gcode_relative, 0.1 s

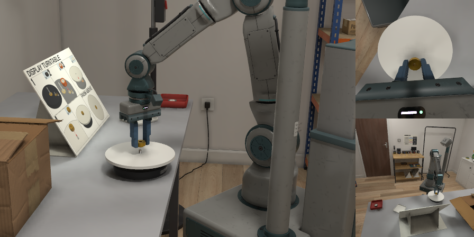R 380 185 87, 0 0 -100, 7 100 0, 29. Base. Camera -662 1036 580, 69 -66 -30, -69 -73 2

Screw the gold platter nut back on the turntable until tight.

G91 G1 X-0.1 Y0.2 Z-3.9 A0.0 B0.0 C0.0 S0.0
